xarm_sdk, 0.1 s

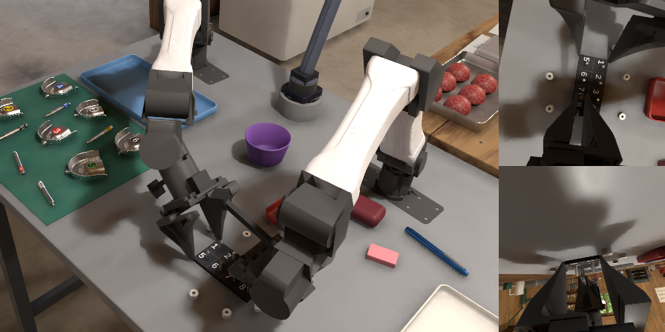R 445 179 13, -3 72 -69, -100 -4 0, 59. L 455 267 40, 1 -45 -89, -100 -6 2, 13. Camera 881 644 715, -58 -51 -64, -71 70 9
right.set_servo_cartesian([445.1, 179.2, 13.0, -180.0, 46.3, -87.5])
right.set_gripper_position(674)
left.set_servo_cartesian([454.7, 266.5, 40.1, 178.9, -26.5, -86.3])
left.set_gripper_position(149)

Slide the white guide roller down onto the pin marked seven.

right.set_servo_cartesian([445.0, 179.1, 13.0, -180.0, 46.3, -87.4])
right.set_gripper_position(560)
left.set_servo_cartesian([454.7, 266.5, 34.3, 178.9, -26.6, -86.3])
left.set_gripper_position(35)
